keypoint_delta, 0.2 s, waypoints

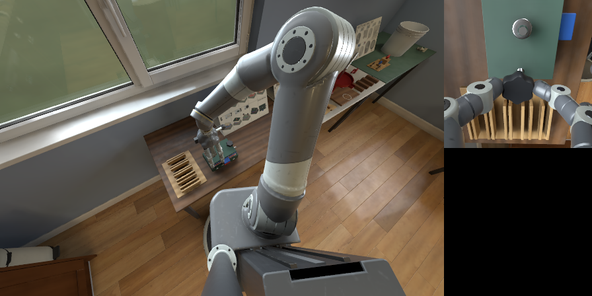R -70 707 411, 0 100 1, 50 1 -87, 35, tips 0 -30 175, 30 95 176, 0 28 177, -30 95 176. Base. Camera 1605, 0 86 51, 100 0 0

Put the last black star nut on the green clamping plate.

R502505498503501483494500512t500526490i500500500m500460481r500500500 B500500500
